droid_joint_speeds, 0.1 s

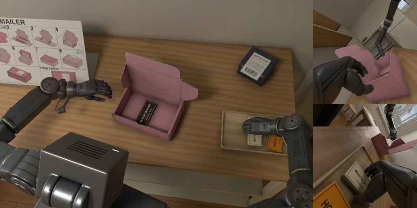R joints 67 49 -87 60 128 -64 -118, 567 -290 22, 29 9 -95, -28 96 0, 62, tips 12 2 105, 18 77 105, 3 76 106, -10 77 102, -23 76 91. L joints -10 62 -2 103 137 -50 -86, 437 275 112, 29 -57 -77, -36 68 -64, 30, tips 13 -18 105, 18 -60 106, 3 -61 105, -11 -61 102, -23 -63 92. Torso joints 770. Base. Camera 38 -197 1140, 39 24 -89, 42 -91 -6

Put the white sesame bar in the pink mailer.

[0.00, 0.00, 0.00, 0.00, 0.00, 0.00, 0.00, 0.36, 0.000, 0.050, 0.000, -0.001, -0.060, 0.000, 0.000, -0.060, 0.000, 0.000, -0.060, 0.000, 0.000, -0.020, 0.000, 0.00, 0.00, 0.00, 0.00, 0.00, 0.00, 0.00, 0.62, 0.000, 0.000, 0.000, 0.000, 0.000, 0.000, 0.000, 0.000, 0.000, 0.000, 0.000, 0.000, 0.000, 0.000, 0.000, 0.000, 0.000, 0.000, 0.00]
